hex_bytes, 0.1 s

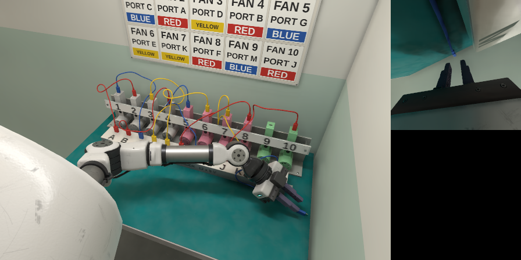R 277 648 432, 76 53 -38, 54 -18 82, 23. Base. Camera 691, -1 65 76, 100 1 0

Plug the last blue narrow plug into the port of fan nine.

81B801837800800800CB7800800800
